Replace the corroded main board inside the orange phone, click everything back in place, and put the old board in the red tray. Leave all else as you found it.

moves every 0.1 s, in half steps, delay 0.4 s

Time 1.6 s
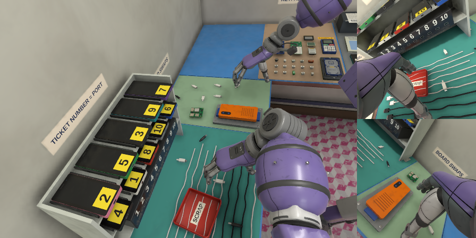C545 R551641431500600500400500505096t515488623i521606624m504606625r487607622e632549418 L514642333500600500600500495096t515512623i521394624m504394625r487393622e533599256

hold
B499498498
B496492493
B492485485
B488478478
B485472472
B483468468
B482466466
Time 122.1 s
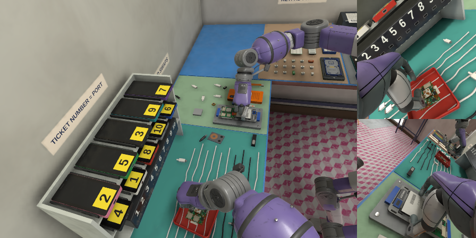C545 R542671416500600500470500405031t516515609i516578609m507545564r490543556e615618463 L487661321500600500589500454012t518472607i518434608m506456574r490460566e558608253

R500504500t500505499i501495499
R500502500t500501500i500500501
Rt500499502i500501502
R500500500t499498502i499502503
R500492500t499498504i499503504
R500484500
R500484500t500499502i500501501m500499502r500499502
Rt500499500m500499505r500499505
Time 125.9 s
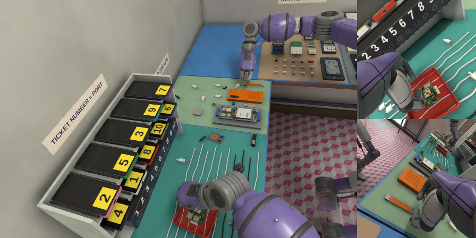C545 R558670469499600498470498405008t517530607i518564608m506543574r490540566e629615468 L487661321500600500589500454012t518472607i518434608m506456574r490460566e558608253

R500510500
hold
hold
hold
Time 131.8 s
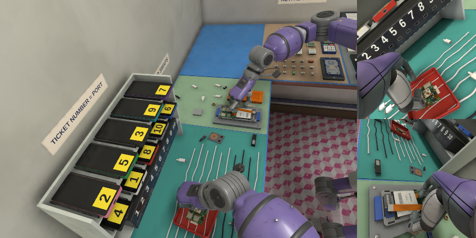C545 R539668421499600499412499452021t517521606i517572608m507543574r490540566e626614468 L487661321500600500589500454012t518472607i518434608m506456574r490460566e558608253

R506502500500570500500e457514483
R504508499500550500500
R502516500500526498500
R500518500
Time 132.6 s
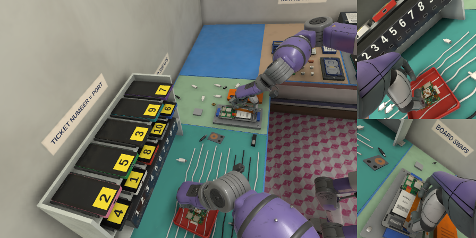C545 R542670421499600500408499539022t517521606i517573608m507543574r490540566e619618465 L487661321500600500589500454012t518472607i518434608m506456574r490460566e558608253

R502518500500500498500
Ri500500502
hold
R500514500t501504500i500496500m500500499
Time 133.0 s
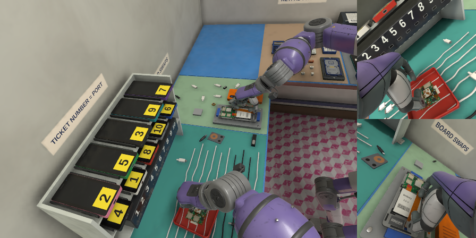C545 R542671421498600500408499540021t516522605i517573606m507543574r490540566e619619465 L488661321500600500589500454012t518472607i518434608m506456574r490460566e558608253

R500502500t502512498i502489497m500500497r500500498
R500488500500498498500t503521494i504481492r500500497
R500480498500488500500t503524491i504480490m500500497r500500497
R505482497500474500500t502518493i502485494m500500497r500500497
R510490494500456502500t499485506i497510508m500500503r500500503
R507496496500464502500t499487506
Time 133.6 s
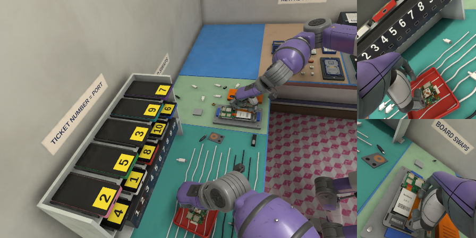C545 R542671421499600500408499540010t517529604i518565605m507543572r490541564e619619465 L487661321500600500589500454012t518472607i518434608m506456574r490460566e558608253

hold
R500500500
R500500500500500500500
R502500499500492500500
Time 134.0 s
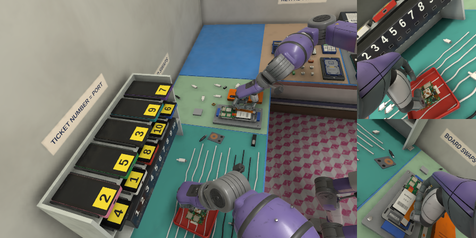C545 R543668420499600500402499519000t518536604i520558605m507543572r490540564e623617466 L487661321500600500589500454012t518472607i518434608m506456574r490460566e558608253

R503500497500480500500
R507500496500462500500
R512498495500444500500
R514498493500430500500
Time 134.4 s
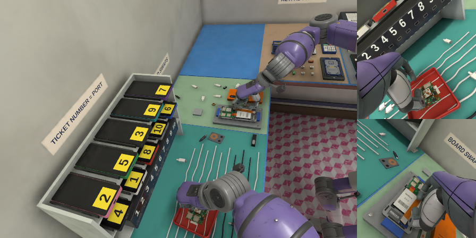C545 R543668420498600500401498516010t518529607i518564607m507543574r490541566e625616467 L487661321500600500589500454012t518472607i518434608m506456574r490460566e558608253

R515498491498422501500
R515498491498418501500
R514498493500418502500
R515498491500422502500
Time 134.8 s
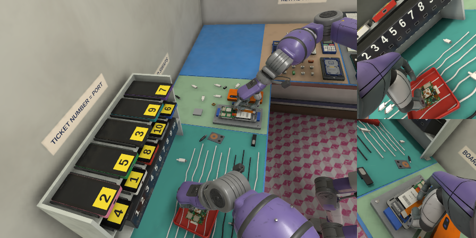C545 R545667419499600500401499484010t518529607i518564607m507543574r490541566e629615468 L487661321500600500589500454012t518472607i518434608m506456574r490460566e558608253

R515498491500426500500
R512500493500440500500e471504493
R508500494500458500500e475502494
R505500497500478500500e486500497
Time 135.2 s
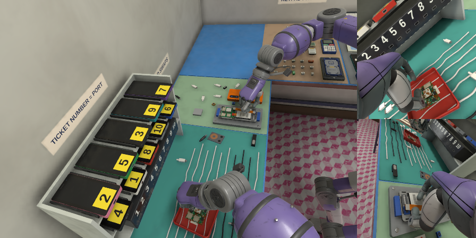C545 R548667417498600499426498433010t518529607i518564607m507543574r490541566e631613469 L487661321500600500589500454012t518472607i518434608m506456574r490460566e558608253

hold
R500500500
R500500500500500500500
hold
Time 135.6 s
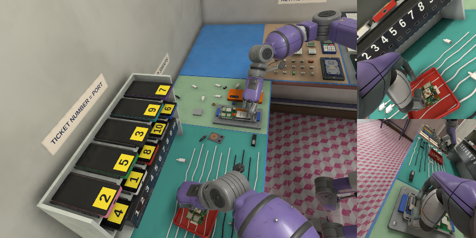C545 R550667415499600498456497410010t518529607i518564607m507543574r490541566e627614468 L487661321500600500589500454012t518472607i518434608m506456574r490460566e558608253

hold
R500508500
R500518502
R500524502
R500522502
R500514500
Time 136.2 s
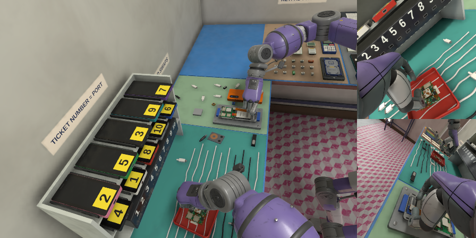C545 R551667415499600498458497409010t518529607i518564607m507543574r490541566e626614468 L487661321500600500589500454012t518472607i518434608m506456574r490460566e558608253

hold
hold
hold
Rt499504500i500497501
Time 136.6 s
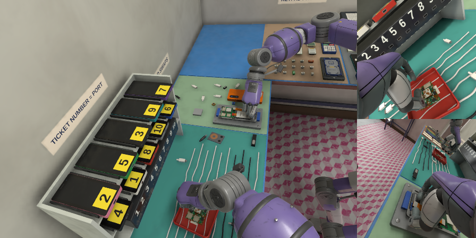C545 R551671416499600498458497410010t518529607i518564607m507543574r490541566e626615467 L487661321500600500589500454012t518472607i518434608m506456574r490460566e558608253

R500502500t500505500i501496501
Ri501495500
Rt500503500i500495500
Rt500501500i500495500
Rt500497500i500499500
Rt501500498i501497497m500500499r500500499
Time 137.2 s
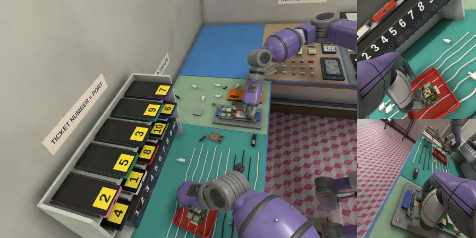C545 R551672416499600498458497409006t517532607i518562608m507543574r490541566e626616467 L487661321500600500589500454012t518472607i518434608m506456574r490460566e558608253

Rt501505497i501495496m500500497r500500497
R500500500t500507497i501493496
R500496500m500500497r500500497
R500490500t500507497i501492496m500500497r500500497
R500486500m500500497
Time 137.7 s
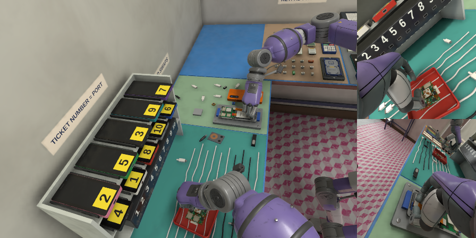C545 R550672415499600498458497409003t518532606i518558608m507543574r490541566e626616467 L487661321500600500589500454012t518472607i518434608m506456574r490460566e558608253

R500486500i502491496m500500497r500500497
R500486500t501508496i502490495m500500497
Rm500500497r500501497
hold
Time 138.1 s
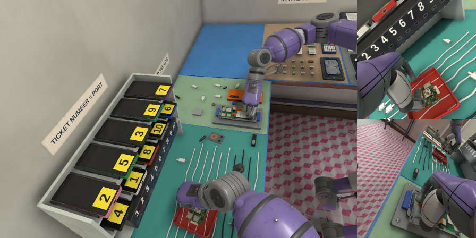C545 R551671415499600498458498409002t518534606i518558608m507544570r490541561e626616467 L487661321500600500589500454012t518472607i518434608m506456574r490460566e558608253

Rm500501497r500501498
R500502500500498500500
R501504502500490500500
R501506504500484500500m500501499r499501499
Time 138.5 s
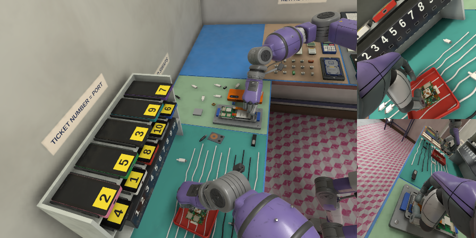C545 R551669415499600498458497409002t517534607i519557609m507544566r490541558e626615468 L487661321500600500589500454012t518472607i518434608m506456574r490460566e558608253

R501506504500486500500
R500506502
R500504500500498500500
hold
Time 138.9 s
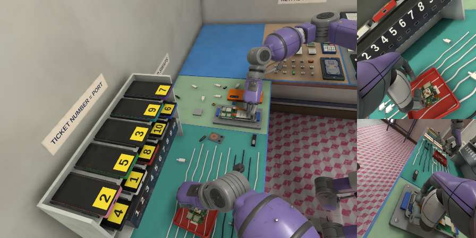C545 R551669416499600498460497408002t518534607i518557609m507545563r490542556e626615467 L487661321500600500589500454012t518472607i518434608m506456574r490460566e558608253

hold
hold
Rt501504498i501495497
R500502500t501500500i500499500
